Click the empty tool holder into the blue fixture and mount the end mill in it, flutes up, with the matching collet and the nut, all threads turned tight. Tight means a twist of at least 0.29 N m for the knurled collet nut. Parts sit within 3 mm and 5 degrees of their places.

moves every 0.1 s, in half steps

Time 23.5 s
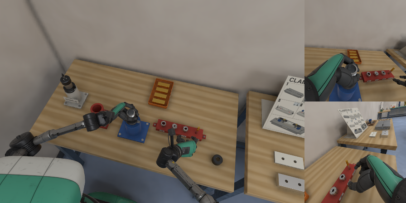C559 R544737340507572570600500490029t515516625i515577626m506544574r490540566l478539560e560683241 L482719362575566494488504401008t515463622i523445624m506436623r489456556l478459551e365720323

hold
L498492499
L500496500
L500500500
L498504499
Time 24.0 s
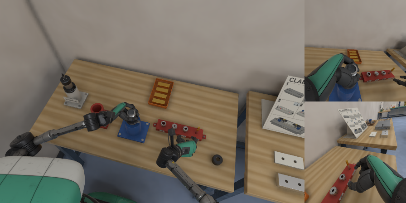C559 R544737340507572570600500490029t515516625i515577626m506544574r490540566l478539560e560683241 L482720362575566494488504401008t515463622i523445624m506436623r489456556l478459551e365720323

L496504499502498501500
L496504499
L497502498
L497504498
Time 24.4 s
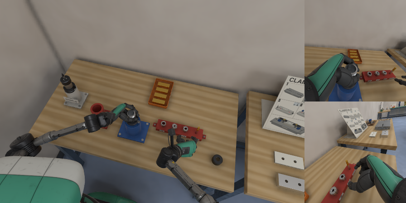C559 R544737340507572570600500490029t515516625i515577626m506544574r490540566l478539560e560683241 L482722362575566495489505401008t515463622i523445624m506436623r489456556l478459551e365721322

L498508499
L498512499t503471487
L498510499
L497510498e494502498
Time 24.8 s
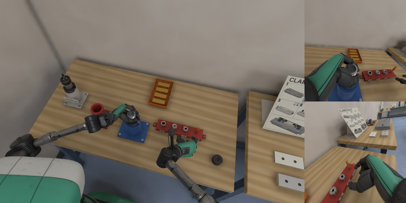C559 R544737340507572570600500490029t515516625i515577626m506544574r490540566l478539560e560683241 L482724362575566495488505401008t515463622i523445624m506437623r489456556l478458551e365722321

L497514498e494504498
L498518499e495506496
L498524499e495508493
L498528499t501472487e495510491
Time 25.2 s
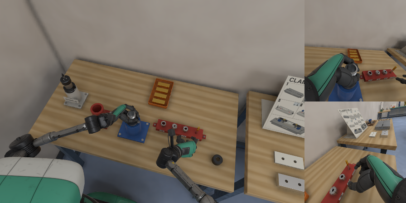C559 R544737340507571570600500490029t515516625i515577626m506544574r490540566l478539560e560683241 L482724362575566495488506401007t516463622i523444624m506437623r489456556l478458550e364722322

L498532499e495512491
L498536499t503471486i497515494m500512495e495512491
L497494500499500502500
hold
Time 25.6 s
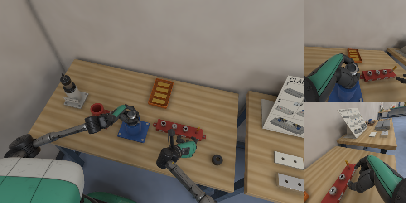C559 R544737340507571570600500490029t515516625i515577626m506544574r490540566l478539560e560684241 L482724362575566495488507401007t518462621i523443624m507436623r489456556l478458550e364721322

L497494500498498499500
L497496500
hold
hold
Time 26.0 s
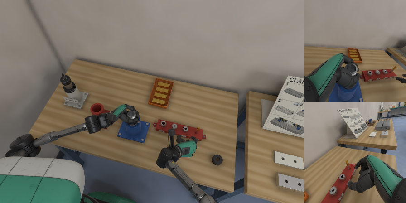C559 R544737340507571570600500490029t515516625i515577626m506544574r490540566l478539560e560684241 L482724362574567495488506401007t517462622i522443624m507437624r489456556l478458550e365722322

L496492499497498500500
L496488499
L496484499
hold
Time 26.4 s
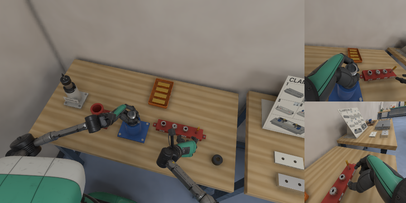C559 R544737340507572570600500490029t515516625i515577626m506544574r490540566l478539560e560684241 L482724362574567494488504401007t516462622i522443624m507437624r489456556l478458550e365722322

L496484499
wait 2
L498496499501500498500t502485494i500508497m499506497
L498502499t501500500i500501500m500501500
L498504499t500501500i500499500m500499500
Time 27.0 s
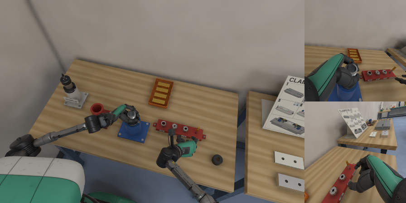C559 R544737340507571570600500490029t515516625i515577626m506544574r490540566l478539560e560683241 L482724362575566494488505401010t516464622i523443624m507436624r489456556l478458550e364722321

Li499498500m500498500
Lt500500499i499499500m500498500
Lt500501500i499498500m500497500
L498502499t499511501i500488500m500490500r500501504l501502502
L498500499t499521502i501479500m500486501l501502505
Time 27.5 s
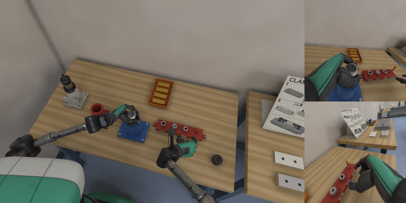C559 R544737340507571570600500490029t515516625i515577626m506544574r490540566l478539560e560684241 L482724362575566494488505401020t516468622i522437624m507430624r489457557l478459551e364722321

L493490499t499523502i502478501m500483501r500502506l500501504
R500502503 L486478502r500501503l500500506
R503512512 L469466503m499496500r501502504
R506524525 L451460504r501502503
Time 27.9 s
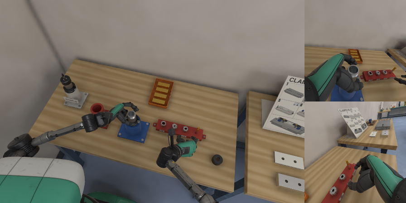C559 R545738341507571570600500490029t515516625i515577626m506544574r490540566l478539560e560684242 L479720362575566494488505401061t515491624i524415625m507414625r490459563l478461558e362721322

R506532538 L434456506r500501503e442470499
R506536543 L421458506499498502500l501500501e431464493
R507536542 L413466507498496503500e424466486
R506536538 L408476503498496503500e421466477
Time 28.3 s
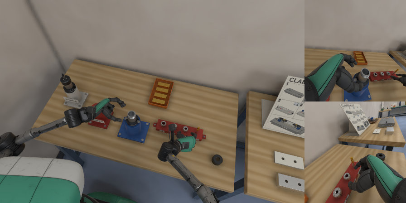C559 R546745349507571570600500490029t515516625i515577626m506544574r490540566l478539560e559688250 L465712363575567495490504401062t515491624i524415625m506415625r490460566l479460559e348714320

R505530532 L406484502496496505500
R503524528 L406486502496494505500
R502518522 L411486503496494505500
R502516517 L418488503498494506500
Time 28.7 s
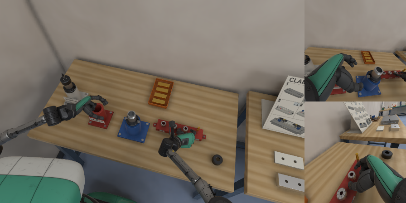C559 R547752356507571570600500490029t515516625i515577626m506544574r490540566l478539560e557691256 L443709364572569497495502400062t515491624i524415625m506415625r490460566l479460560e331706312

R501510511 L438490501498496506500
L459494500498498503500
R502500501 L479498501
L493498502
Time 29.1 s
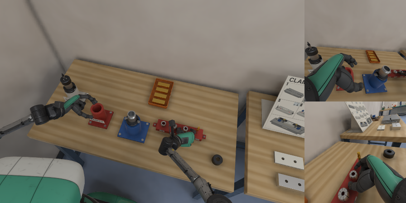C559 R547753358507571570600500490029t515516625i515577626m506544574r490540566l478539560e556692257 L433707364571571498497500400062t515491624i524415625m506415625r490460566l479460560e323699307

hold
hold
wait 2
L502500501
hold
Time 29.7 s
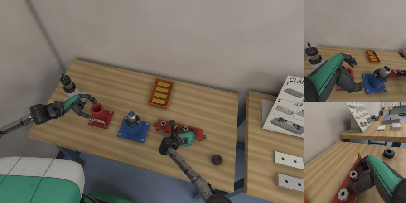C559 R547753358507571570600500490029t515516625i515577626m506544574r490540566l478539560e556692257 L433707364571571498497500400062t515491624i524415625m506415625r490460566l479460560e323700307

hold
L500500500
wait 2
R498500499t500505500i500495500
R497500500
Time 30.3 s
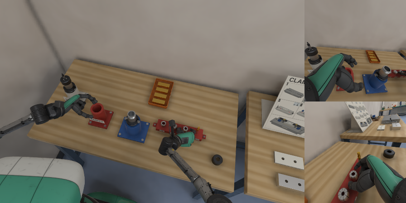C559 R547753358507571570600500490026t515519625i515574626m506544574r490540566l478539560e556692257 L433707364571571498496500400062t515491624i524415625m506415625r490460566l479460560e323700307

Rt500505500i500495500
Rt500505500i500495500
Rt500505500i500495500
Rt500505500i500494500
